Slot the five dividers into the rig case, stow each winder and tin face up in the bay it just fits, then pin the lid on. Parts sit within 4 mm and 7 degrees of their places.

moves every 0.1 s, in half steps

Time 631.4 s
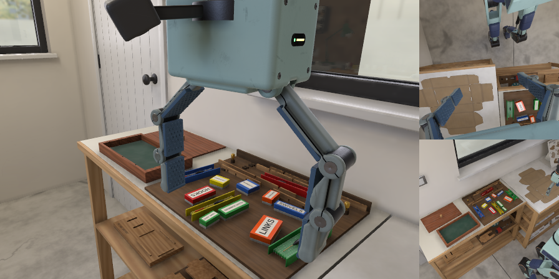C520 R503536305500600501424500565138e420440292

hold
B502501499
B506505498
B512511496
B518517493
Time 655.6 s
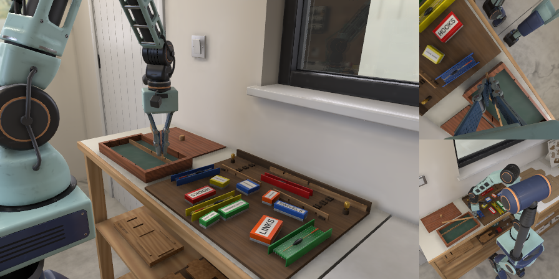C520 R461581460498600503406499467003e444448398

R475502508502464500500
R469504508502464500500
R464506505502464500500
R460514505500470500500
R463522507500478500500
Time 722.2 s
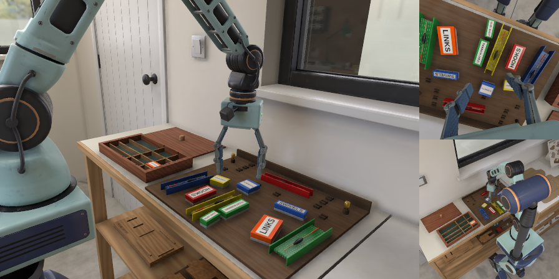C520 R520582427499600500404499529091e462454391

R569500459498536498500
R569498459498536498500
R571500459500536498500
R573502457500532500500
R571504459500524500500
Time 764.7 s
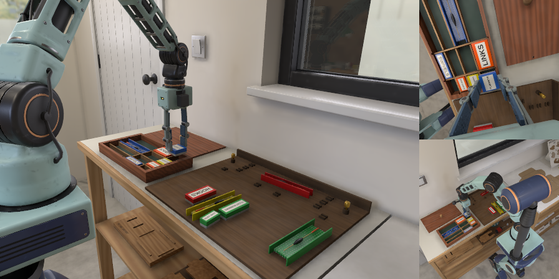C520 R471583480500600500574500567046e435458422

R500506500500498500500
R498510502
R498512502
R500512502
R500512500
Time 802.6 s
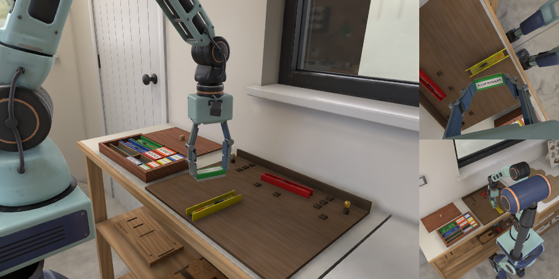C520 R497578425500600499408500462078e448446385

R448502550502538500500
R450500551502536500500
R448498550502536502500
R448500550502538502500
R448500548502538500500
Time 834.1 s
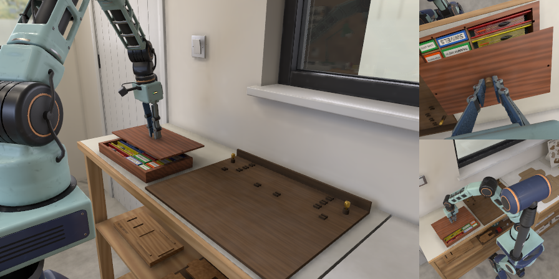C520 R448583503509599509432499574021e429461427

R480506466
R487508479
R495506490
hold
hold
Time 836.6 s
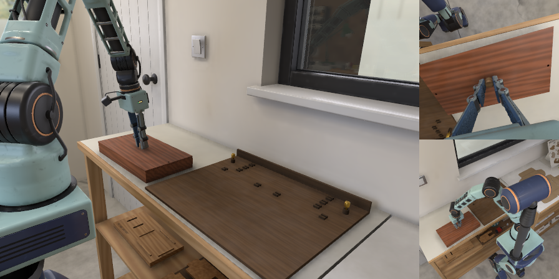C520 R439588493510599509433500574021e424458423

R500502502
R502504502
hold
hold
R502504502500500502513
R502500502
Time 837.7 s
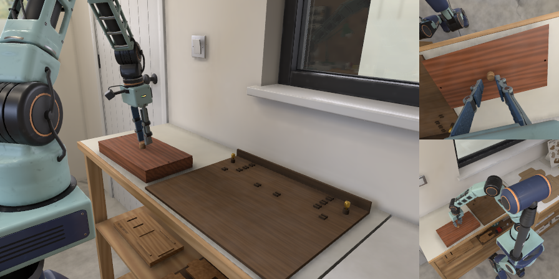C520 R443583493509599509432499574034e426456421

R583494494498500502497
R597500491496500504500
R605500490496502504495
R607500492496502504500
R607500492496502504497
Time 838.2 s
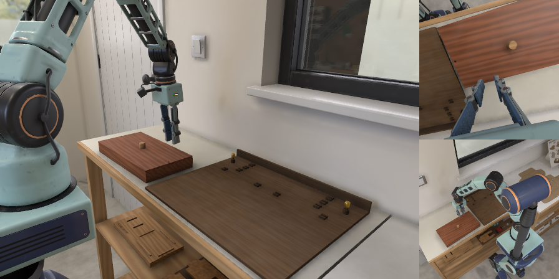C520 R469582491506600506433500574029e439459421

R605500490496502504500
R603500489496502504500
R603500489496502504500
R603500491496502504500
R599500491
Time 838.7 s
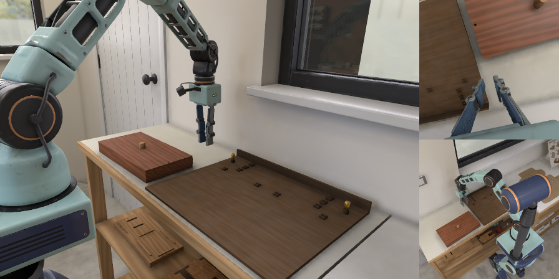C520 R497582488501600501434500575026e455467423

R589502492498500502500
R575500493
R561500494
R540500497500502500500
R528500498
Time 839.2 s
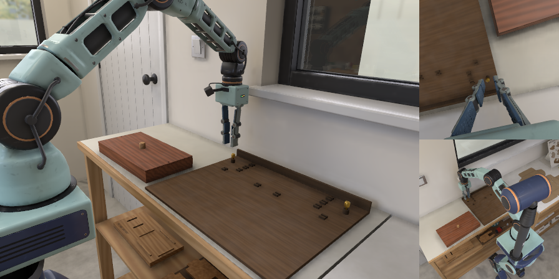C520 R515582486500600500434500575026e465476424

R514500499
hold
hold
hold
R500512500
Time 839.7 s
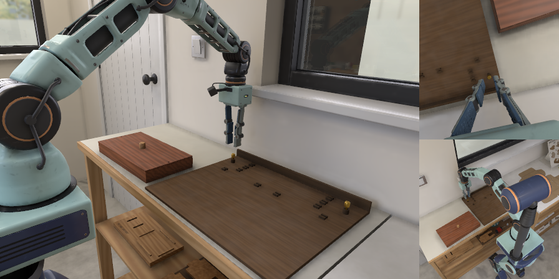C520 R518582486500600500435500576026e466476424

R500526500
R500538500
R500542500
R500538500
R500526500
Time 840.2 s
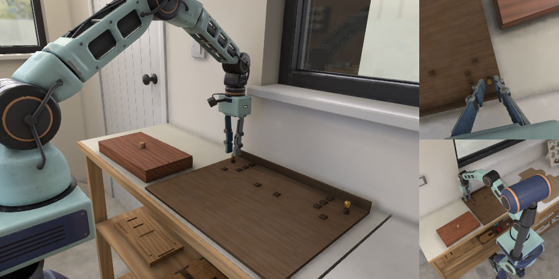C520 R518590486500600500435500576026e468480426

R500512500
hold
hold
R500500500500502500474
hold
hold
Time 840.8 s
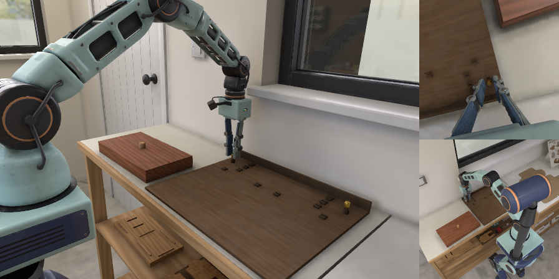C520 R518593486500600500436500576018e468481427

hold
hold
hold
hold
hold
R500488500
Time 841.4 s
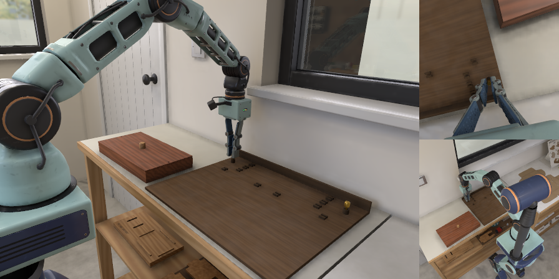C520 R518593486500600500436500576011e468481427

R500474500
R496460500
R490452497
R473446488
R451450478500498500500
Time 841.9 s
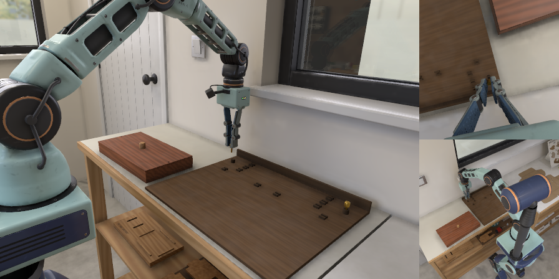C520 R515582485500600500436500576011e464474423

R430462471
R416480466498498500500
R410492463498498502500
R408498463498496502500
R410500463
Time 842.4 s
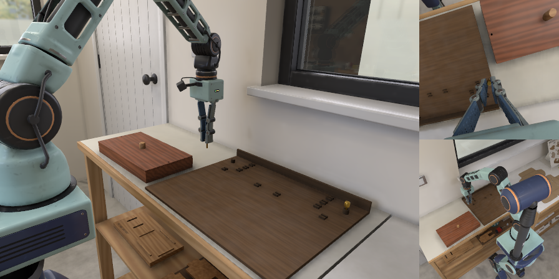C520 R493576476501600500434500575011e451459414

R410502463500498502500
R418504466500498502500
R426506471
R439512478498498502500
R455518483
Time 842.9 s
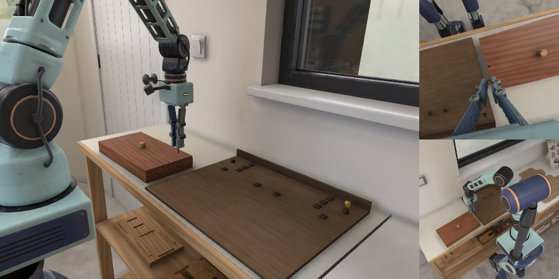C520 R472578467500600500432500574011e440451408

R473520488
R486518493
R494510498
hold
R500500500
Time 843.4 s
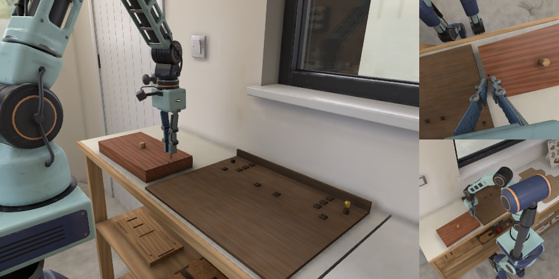C520 R468582466500600500432500574011e440451408

hold
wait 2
R496502498
R490502495
R490504493
R492506493
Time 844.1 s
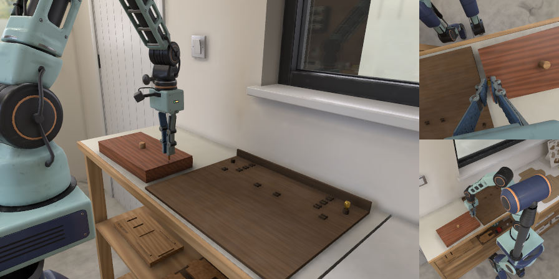C520 R466582465500600500432500574011e439451408

R496506498
R500504500
R500504500
R500506500
R500508500
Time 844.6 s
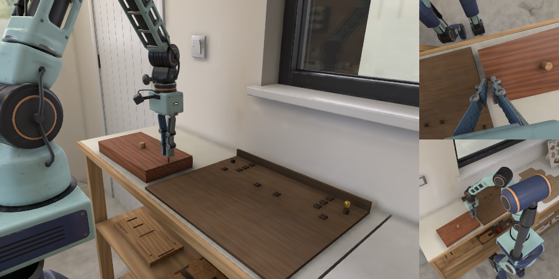C520 R466584464500600500432500574011e439451408

R500508500
R500504500
hold
hold
R500508500
R500514500
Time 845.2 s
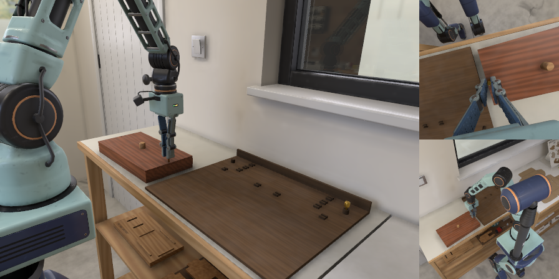C520 R466585464500600500432500574011e440452409

R500520500
R500520500
R500516500
R500518500
R500520502
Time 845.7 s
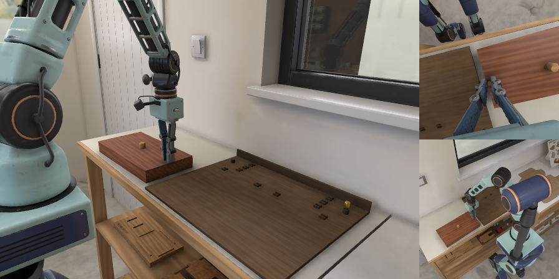C520 R466588464500600500432500574011e441453411

R498514502
hold
hold
R498508502
R498504502
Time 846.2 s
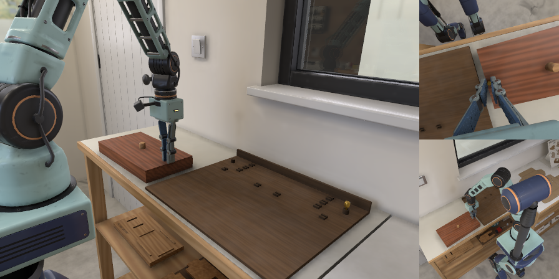C520 R466589464500600500432500574011e441453411

R498502502
R498498502
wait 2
R498502502
R498504502502500500512
R498502502
R498498502
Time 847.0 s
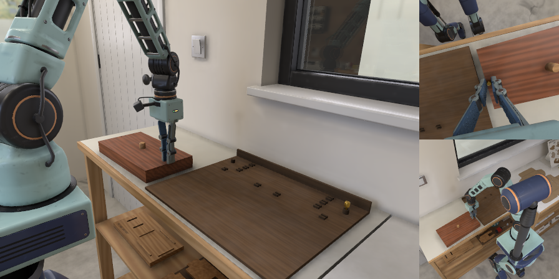C520 R466589465500600500432500574019e441453411

R500486500
R504476498
R521472489
R539474481
R564484471
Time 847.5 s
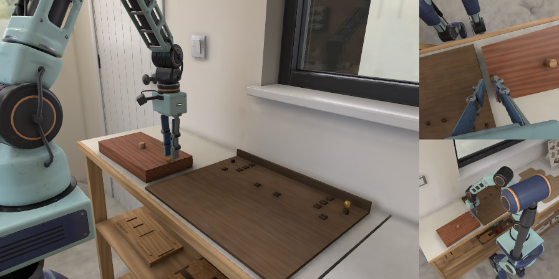C520 R470583462500600501432500574024e441451407

R581492464
R591498458
R596500455
R598500455
R598500455498502500500
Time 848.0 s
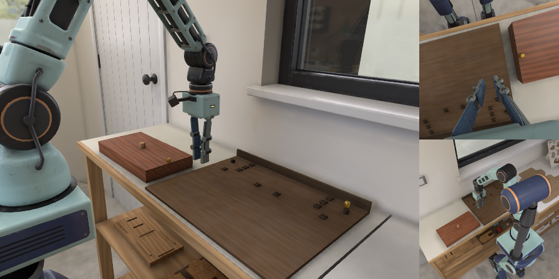C520 R491582452500600501432499574024e450453403

R598500455
R598500455
R598500455500502498500
R598500453
R596500455
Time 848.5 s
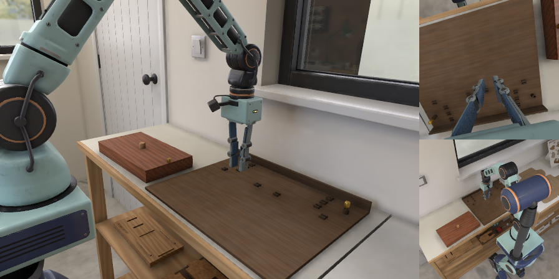C520 R521582439500600500434500575024e463458400

R598500455
R598500455500502500500
R598500455
R598500455500502498500
R598500455
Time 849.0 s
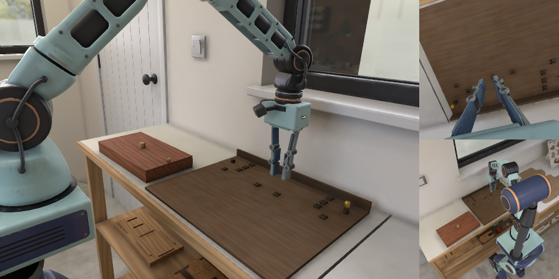C520 R547582426499600500434499576024e478468396

R598500455
R595502457498502498500
R591502458
R583500462
R569500467
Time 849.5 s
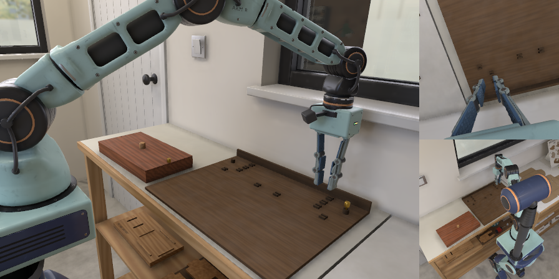C520 R572582415499600500435500576024e492484392

R558500474
R541502483
R527502488
R514500495
hold
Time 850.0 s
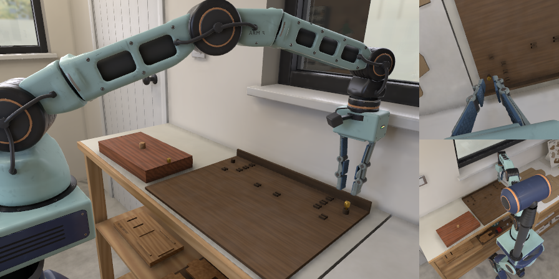C520 R582582410500600500435500576024e499495390

hold
hold
R502512502
R504524502
R504538502
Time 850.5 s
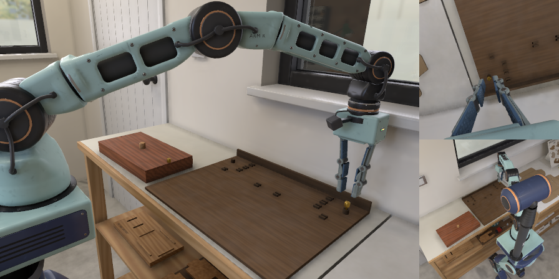C520 R583584410500600500435500576024e499497390

R504542502
R502536502
R500524500
R500512500
hold
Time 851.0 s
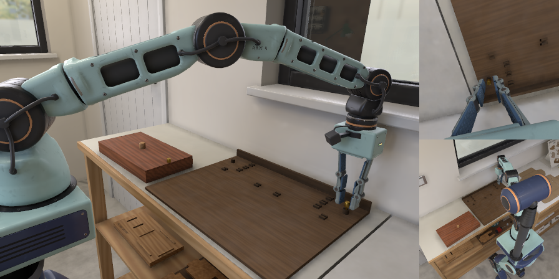C520 R583593411500600500435500576024e500501391

hold
R500500500500500500476
hold
hold
hold
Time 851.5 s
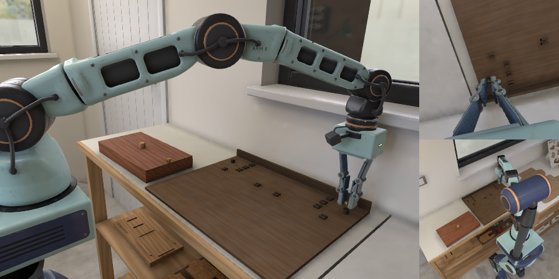C520 R584593411500600500435500576012e500501391

hold
hold
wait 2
R500486500
R498472500
R494454504
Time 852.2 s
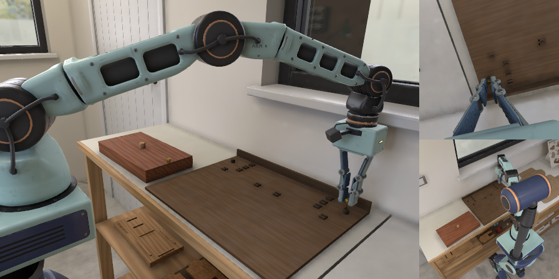C520 R583590411500600500435500576011e500499391

R487446509
R466442522
R443450536
R424466551
R416486556
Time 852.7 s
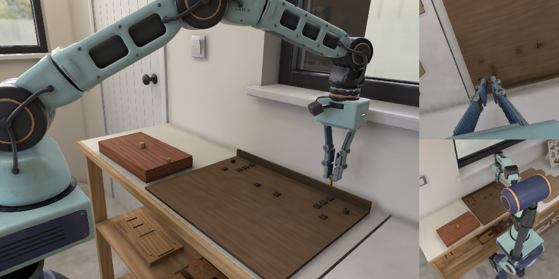C520 R572577418501600500435501576011e491482394

R411496560
R409498560
R411498560
R411500560502498502500
R411500560
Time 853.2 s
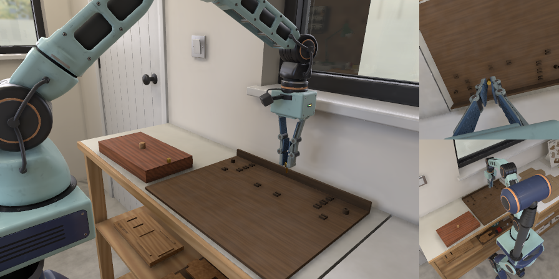C520 R548577435501600500435500576011e476468400

R411500560
R411500560
R412500558
R409500560
R411500560500498500500
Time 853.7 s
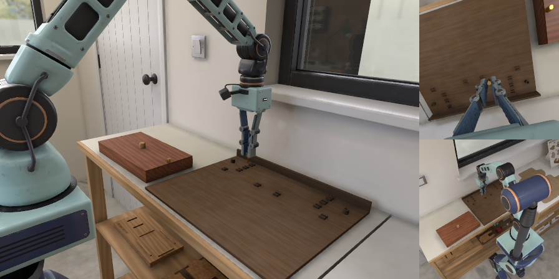C520 R523577451500600500435500576011e463461405

R409500560
R411500560
R411500560
R411500562
R409500560
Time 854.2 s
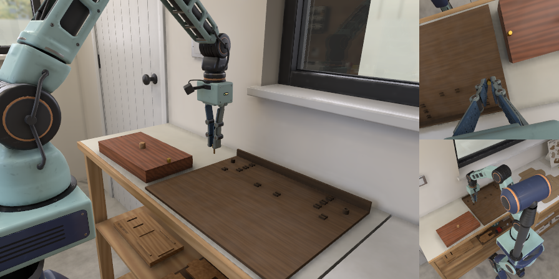C520 R501577466501600500434500575011e452457411

R411500560
R411500560502498502500
R411500560
R411500560
R409500562500498500500
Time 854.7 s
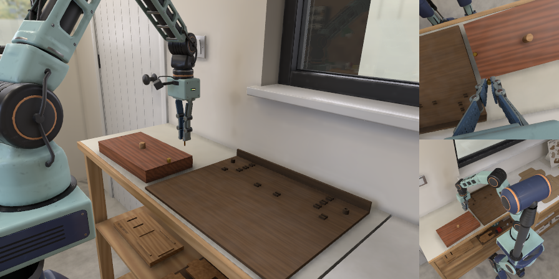C520 R475577484500600500433500575011e443458417

R409500562
R411500560
R410500558
R411500560
R411498562
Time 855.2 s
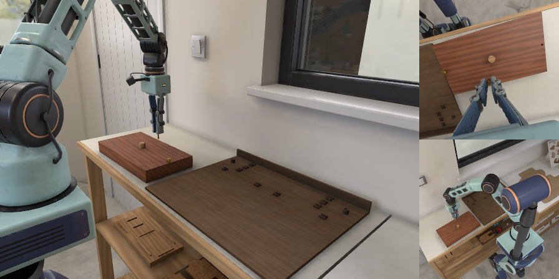C520 R450577500500600500433500574011e434461426

R409500560502498500500
R410500558
R411500560
R416502556
R422504553
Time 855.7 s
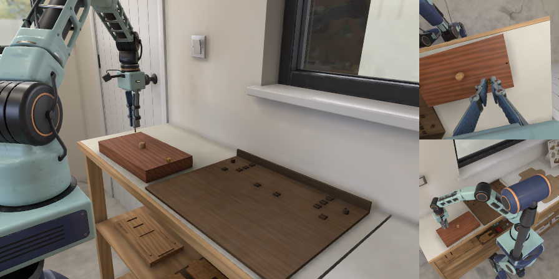C520 R426577516500600500432500574011e424469437

R437508544
R449514534
R468518522
R483516511
R494510504
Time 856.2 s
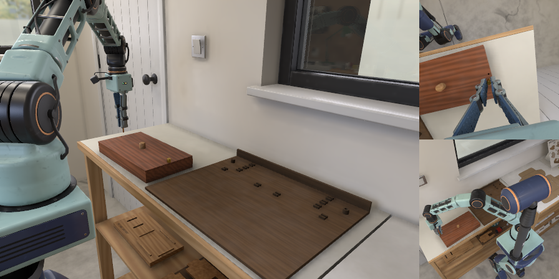C520 R414580524500600500432500574011e419477443

hold
hold
hold
R496504496
R492510493
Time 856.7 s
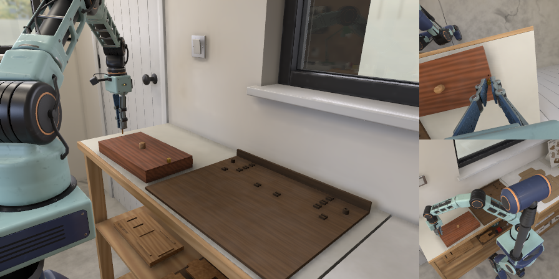C520 R414581524500600500432500573011e418477443

R492510493
R494506494
R496506496
hold
R500506500
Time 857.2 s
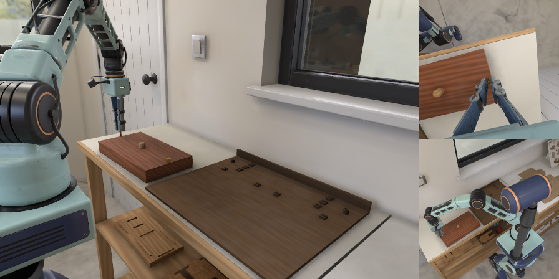C520 R412583523500600500432500573011e418476443

R502506500
R502508500
R500506500
hold
hold
R500500500
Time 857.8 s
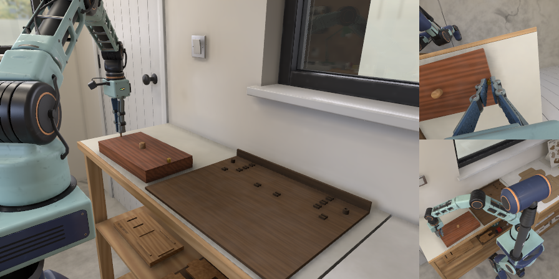C520 R412585523500600500432500573011e418477443

hold
R500502500
R500508500
R500514500
R500518500
R500522500
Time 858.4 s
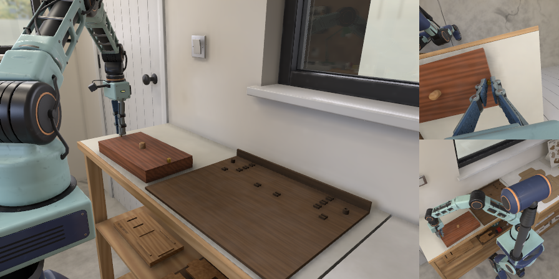C520 R413587523500600500432500574011e418478444

R500520500
R500518500
R500520502
hold
R498512500
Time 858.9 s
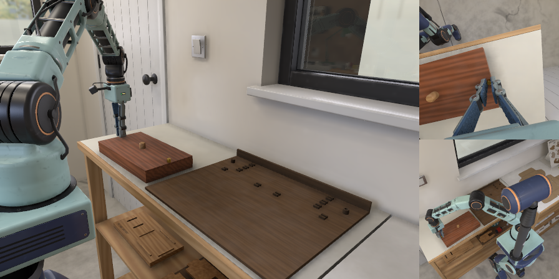C520 R413589523500600500432500574011e418479444

hold
hold
R498508500
R498504500
R498502500
R498498500
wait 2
R498500500
